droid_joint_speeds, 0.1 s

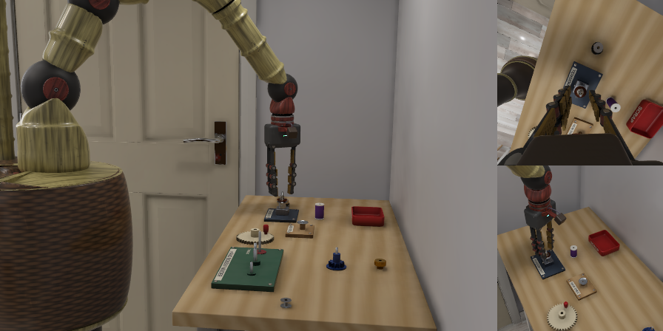R joints 9 28 30 83 0 39 -81, 642 -91 86, 1 0 -100, 95 -31 1, 39. Torso joints 296. Base. Camera -414 -1369 453, 58 79 -18, 81 -59 0

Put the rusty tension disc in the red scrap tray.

[0.01, 0.00, 0.01, 0.00, 0.06, -0.03, 0.05, 0.70, 0.000, 0.000, 0.000, 0.00]
